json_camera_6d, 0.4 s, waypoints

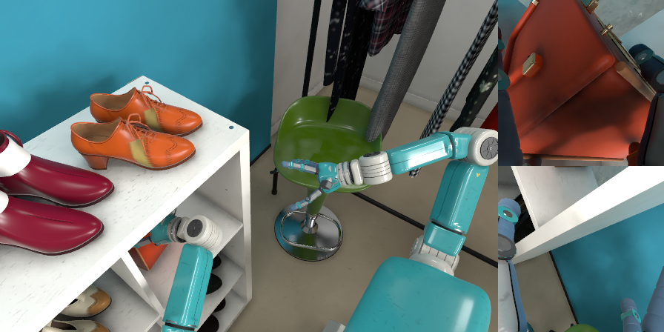R 125 49 895, -88 20 44, 9 -82 56, 126, tips 0 -73 123, 96 0 108, 0 72 123, -96 0 108. L -288 153 855, -86 -1 51, 38 -69 62, 105, tips 0 61 124, 85 0 117, 0 -57 126, -85 0 117. Camera 898, -1 -66 -75
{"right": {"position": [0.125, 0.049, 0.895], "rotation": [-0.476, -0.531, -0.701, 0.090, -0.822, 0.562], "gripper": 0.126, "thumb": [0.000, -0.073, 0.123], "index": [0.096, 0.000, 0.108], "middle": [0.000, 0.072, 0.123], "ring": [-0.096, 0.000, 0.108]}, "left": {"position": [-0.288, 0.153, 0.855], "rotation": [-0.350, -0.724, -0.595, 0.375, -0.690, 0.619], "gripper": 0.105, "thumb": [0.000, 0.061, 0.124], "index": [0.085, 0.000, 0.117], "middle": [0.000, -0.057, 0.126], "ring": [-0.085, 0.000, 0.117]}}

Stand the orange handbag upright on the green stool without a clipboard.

{"right": {"position": [0.102, 0.057, 0.883], "rotation": [-0.466, -0.467, -0.751, 0.009, -0.852, 0.524], "gripper": 0.126, "thumb": [0.000, -0.073, 0.123], "index": [0.095, 0.000, 0.109], "middle": [0.000, 0.072, 0.123], "ring": [-0.095, 0.000, 0.109]}, "left": {"position": [-0.285, 0.156, 0.853], "rotation": [-0.350, -0.724, -0.594, 0.376, -0.689, 0.619], "gripper": 0.090, "thumb": [0.000, 0.028, 0.122], "index": [0.081, 0.000, 0.120], "middle": [0.000, -0.022, 0.123], "ring": [-0.081, 0.000, 0.120]}}
